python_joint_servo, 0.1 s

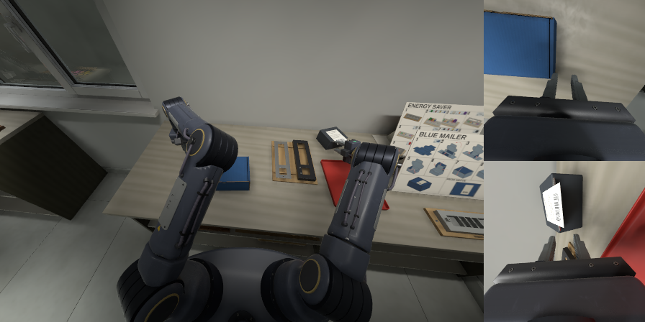R joints 22 61 -41 60 -76 -55 -28, 681 -525 886, 87 18 -47, -45 -13 -88, 35. L joints -39 66 -84 75 -132 -79 147, 557 234 973, 0 0 -100, 0 100 0, 26. Torso joints 506. Base. Head 0 50. Camera 51 0 1515, 64 0 -77, 0 -100 0
right.servo_j([0.387, 1.060, -0.711, 1.048, -1.332, -0.952, -0.491])
right.gripper.move(0.035)
left.servo_j([-0.686, 1.144, -1.463, 1.313, -2.301, -1.385, 2.567])
left.gripper.move(0.026)
torso.move(0.506)
base.move(0.000, 0.000, 0.000)
head.move(0.000, 0.874)

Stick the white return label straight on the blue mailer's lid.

right.servo_j([0.383, 1.057, -0.711, 1.053, -1.332, -0.951, -0.494])
left.servo_j([-0.682, 1.144, -1.462, 1.311, -2.300, -1.384, 2.564])
base.move(-0.004, -0.036, -0.002)
